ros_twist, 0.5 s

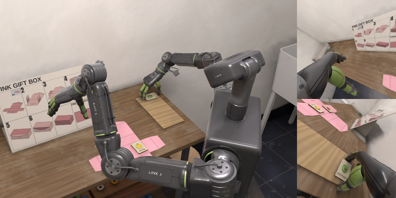R 426 -582 22, 2 3 -100, 71 70 3, 86, tips 15 -4 125, 23 97 126, 6 96 126, -10 40 66, -21 39 60. L 587 59 355, 0 0 -100, -100 0 0, 96, tips 15 12 123, 21 -106 124, 4 -106 125, -13 -107 122, -28 -104 102. Base. Camera 117 955 1166, 16 -78 -60, -97 -24 5

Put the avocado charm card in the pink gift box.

right_twist: {linear: {x: 0.000, y: 0.000, z: 0.001}, angular: {x: 0.00, y: 0.00, z: 0.00}}
right_gripper: {position: 0.080}
right_thumb: {thumb_x: 0.000, thumb_y: -0.003, thumb_z: 0.000}
right_index: {index_x: -0.001, index_y: -0.015, index_z: 0.000}
right_middle: {middle_x: 0.002, middle_y: -0.019, middle_z: -0.003}
right_ring: {ring_x: 0.000, ring_y: 0.000, ring_z: 0.000}
right_little: {little_x: 0.000, little_y: 0.000, little_z: 0.000}
left_twist: {linear: {x: 0.001, y: 0.000, z: 0.000}, angular: {x: 0.00, y: 0.00, z: 0.00}}
left_gripper: {position: 0.096}
left_thumb: {thumb_x: 0.000, thumb_y: 0.000, thumb_z: 0.000}
left_index: {index_x: 0.000, index_y: 0.000, index_z: 0.000}
left_middle: {middle_x: 0.000, middle_y: 0.000, middle_z: 0.000}
left_ring: {ring_x: 0.000, ring_y: 0.000, ring_z: 0.000}
left_little: {little_x: 0.000, little_y: 0.000, little_z: 0.000}
cmd_vel: {linear: {x: 0.000, y: 0.000}, angular: {z: 0.000}}
